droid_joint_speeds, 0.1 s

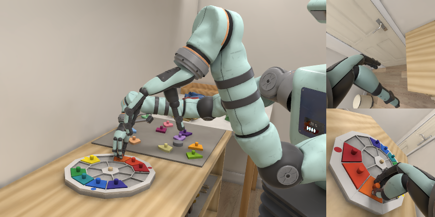R joints 25 59 2 62 117 -91 -38, 492 -513 38, 0 4 -100, 71 71 3, 9, tips 12 27 105, 21 50 106, 5 47 105. L joints 78 -10 10 89 53 -161 80, 575 52 327, 0 0 -100, -100 0 0, 81, tips 13 10 103, 18 -89 104, 3 -89 105. Torso joints 237. Base. Camera 773 586 504, -36 -90 -24, -93 35 8

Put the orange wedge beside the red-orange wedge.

[-0.02, 0.08, 0.01, 0.11, 0.06, -0.04, 0.12, 0.81, 0.000, -0.026, 0.001, 0.003, 0.031, 0.001, 0.000, 0.036, 0.000, 0.00, 0.00, 0.00, 0.00, 0.00, 0.00, 0.00, 0.00, 0.000, 0.000, 0.000, 0.000, 0.000, 0.000, 0.000, 0.000, 0.000, 0.000, 0.000, 0.000, 0.00]
